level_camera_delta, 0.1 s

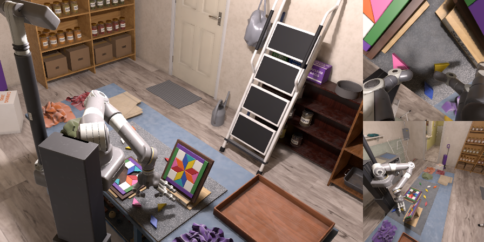R -80 1358 1264, 6 100 0, 100 -6 -2, 46, tips 0 -36 158, 30 125 157, 0 33 160, -30 125 157. Base. Camera 1435, 3 57 82, 100 -6 0

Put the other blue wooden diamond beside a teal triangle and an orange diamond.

R522504452499501500501t500499500i500499500m500500500r500499500 B500500500
